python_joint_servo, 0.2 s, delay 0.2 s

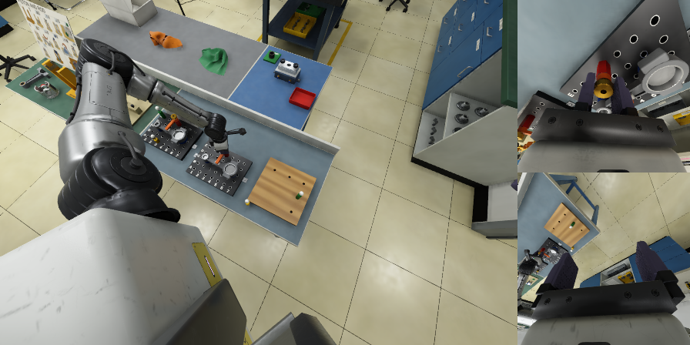R joints 117 29 -98 84 113 -98 55, 555 -145 565, 0 0 -100, 0 -100 0, 94. L joints 29 85 -80 113 58 -47 -165, 271 475 69, 1 0 -100, -43 -90 0, 28. Torso joints 491. Base. Head 57 69. Camera 190 47 794, 20 30 -93, 84 -54 0
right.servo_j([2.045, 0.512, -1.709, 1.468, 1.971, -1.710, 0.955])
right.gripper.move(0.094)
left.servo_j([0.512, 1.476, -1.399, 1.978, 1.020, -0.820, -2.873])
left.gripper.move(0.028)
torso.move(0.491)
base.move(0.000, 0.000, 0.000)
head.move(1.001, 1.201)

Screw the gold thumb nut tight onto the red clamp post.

left.servo_j([0.511, 1.474, -1.399, 1.975, 1.020, -0.819, -2.883])
left.gripper.move(0.039)
head.move(0.999, 1.201)
